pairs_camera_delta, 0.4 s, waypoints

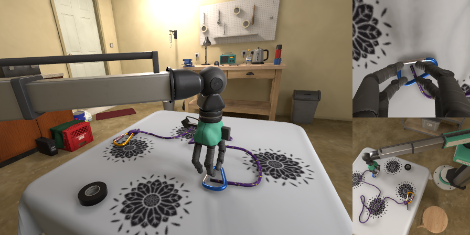R 97 145 504, 5 94 34, 59 -31 75, 22, tips 18 -22 146, 18 16 146, -18 16 146, -18 -16 146. Camera 1072, -5 -94 -34

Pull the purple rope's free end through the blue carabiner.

position x=-8 y=+0 z=+2 rotation rx=-0.5 ry=-11.2 rz=-3.5 grip=-8 thumb thumb_x=+0 thumb_y=+5 thumb_z=+0 index index_x=+0 index_y=-4 index_z=-1 middle middle_x=+0 middle_y=-3 middle_z=-1 ring ring_x=+0 ring_y=+4 ring_z=-1
